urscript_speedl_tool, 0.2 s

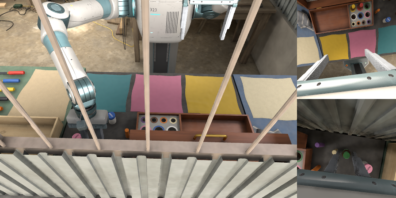R -210 715 362, -1 98 -21, -100 0 4, 41. L 185 409 629, 0 100 0, -100 0 3, 128. Base. Camera 784, -1 77 64, 100 1 0

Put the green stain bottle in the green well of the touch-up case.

speedl(in_tool([0.001, -0.002, -0.002, 0.00, 0.00, 0.00]), a=5) # right
rq_move(179) # right
speedl(in_tool([0.000, 0.000, 0.000, 0.00, 0.00, 0.00]), a=5) # left
rq_move(0) # left
set_base([0.000, 0.000, 0.00])
